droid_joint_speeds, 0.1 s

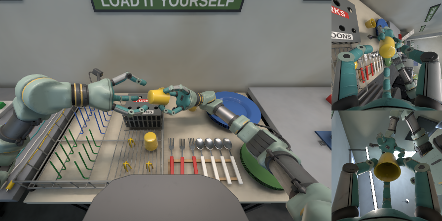R joints 54 21 -57 66 -43 96 -21, 489 13 992, -37 84 40, -86 -48 19, 49, tips 0 -31 146, 29 17 146, -29 17 146. L joints 46 47 -28 134 -120 71 -2, 455 84 1023, 41 -83 -37, 37 -22 90, 72, tips 0 44 147, 38 -22 147, -38 -22 146. Torso joints 282. Base. Head 0 46. Camera 107 1 1319, 69 0 -72, 0 -100 0

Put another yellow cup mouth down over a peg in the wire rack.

[0.00, 0.00, 0.00, -0.01, 0.00, 0.01, -0.01, 0.76, 0.000, 0.000, 0.000, 0.000, 0.000, 0.000, 0.000, 0.000, 0.000, 0.13, -0.25, -0.30, 0.07, -0.59, 0.09, 0.28, 0.54, 0.000, -0.052, 0.000, -0.041, 0.018, 0.000, 0.043, 0.027, 0.000, 0.000, 0.000, 0.000, 0.00, 0.00, 0.00]
